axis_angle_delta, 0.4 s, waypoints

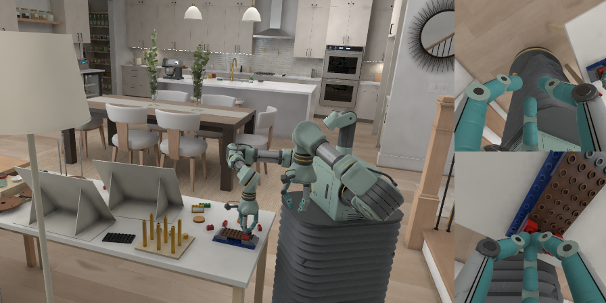R 397 -61 71, 0 0 -100, -50 -86 0, 0, tips 0 -8 147, 5 4 147, -7 4 146. L 330 270 342, 0 0 -100, 87 -48 0, 24, tips 0 19 147, 18 -10 147, -18 -10 147. Base. Camera 799 1227 833, -22 -93 -29, -98 21 5

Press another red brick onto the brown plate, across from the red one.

right position: 0.0 -0.1 0.1; rotation: -0.19 0.20 0.96 0.9; thumb: 0.0 0.7 -0.3; index: -0.9 -0.6 -0.5; middle: 0.9 -0.5 -0.5
left position: 0.0 -0.1 0.0; rotation: 0.89 0.45 -0.03 0.1; gripper: 2.5; thumb: 0.0 0.0 0.0; index: 0.0 0.0 0.0; middle: 0.0 0.0 0.0
base: 0.0 0.0 0.0
